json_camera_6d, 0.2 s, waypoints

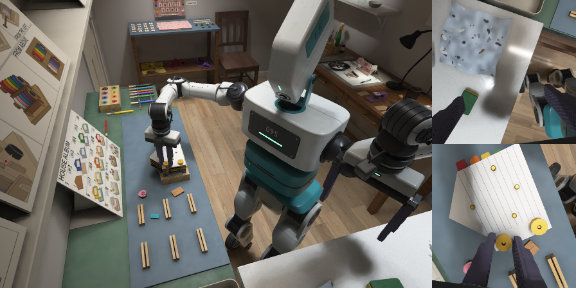R -208 79 1114, -3 75 66, 96 21 -20, 28. L 311 159 607, -3 76 65, -68 -49 54, 128. Base. Camera 912, 3 -76 -65
{"right": {"position": [-0.208, 0.079, 1.114], "rotation": [0.287, -0.625, 0.726, 0.958, 0.207, -0.200], "gripper": 0.028}, "left": {"position": [0.311, 0.159, 0.607], "rotation": [-0.731, 0.429, -0.530, -0.682, -0.495, 0.539], "gripper": 0.128}, "base": [0.000, 0.000, 0.000]}

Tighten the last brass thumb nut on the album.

{"right": {"position": [-0.208, 0.078, 1.114], "rotation": [0.288, -0.624, 0.726, 0.957, 0.208, -0.202], "gripper": 0.000}, "left": {"position": [0.311, 0.159, 0.607], "rotation": [-0.731, 0.430, -0.530, -0.682, -0.495, 0.539], "gripper": 0.128}, "base": [0.000, 0.000, 0.000]}
